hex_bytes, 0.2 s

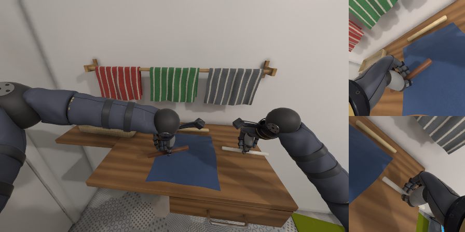R 282 369 405, -1 100 0, 11 0 99, 8, tips 15 35 124, 21 57 126, 4 57 125, -13 54 122, -27 53 109. L -25 369 397, 0 100 0, 17 0 -98, 13, tips 15 -32 124, 20 -60 125, 4 -59 125, -13 -56 122, -28 -58 110. Base. Head 5 28. Camera 1226, 0 47 88, 100 0 0

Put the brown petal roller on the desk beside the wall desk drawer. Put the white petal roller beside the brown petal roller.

8076E97F87F18027A0FFF8008008008008008008008008008008008008008008008F48AD83B8027FF9CDFF3800800800800800800800800800800800800800800800800800800800800
